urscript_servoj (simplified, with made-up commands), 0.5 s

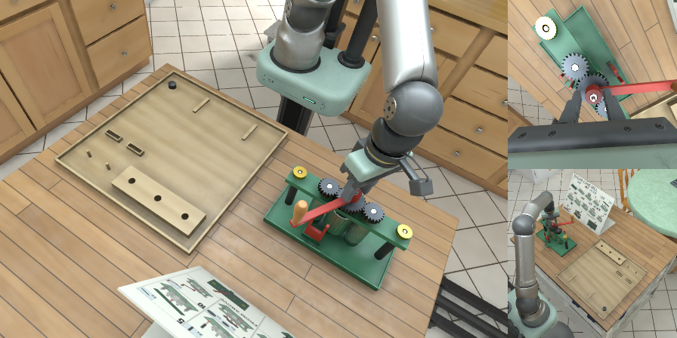R joints -41 32 -3 84 1 64 -22, 490 358 179, 0 -1 -100, 87 -50 1, 35. Torso joints 536. Base. Camera 924 331 718, -54 -25 -81, -54 84 10
servoj([-0.7077, 0.5658, -0.0461, 1.4640, 0.0154, 1.1151, -0.3870])
rq_move(173)
set_torso([0.536])
set_base([0.000, 0.000, 0.0000])

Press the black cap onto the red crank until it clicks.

servoj([-0.7052, 0.5378, -0.0463, 1.4454, 0.0100, 1.1610, -0.3875])
rq_move(174)
set_base([0.000, 0.000, 0.0002])
